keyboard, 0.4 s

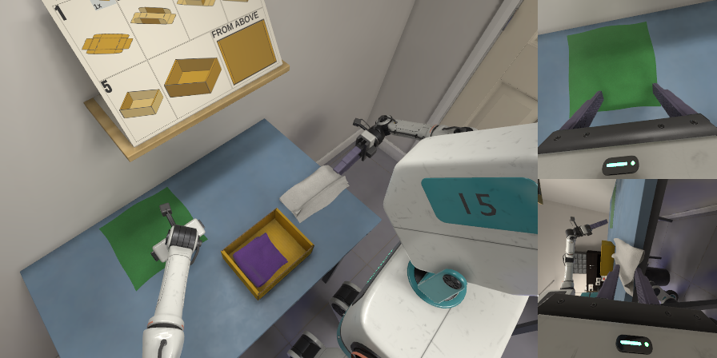R 270 958 655, -72 26 -65, 19 97 17, 35. L -257 922 374, -30 88 36, 76 0 64, 115. Base. Camera 969, 2 84 54, 100 -2 0

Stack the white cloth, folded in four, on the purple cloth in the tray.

R> d2 r3 w2 x8
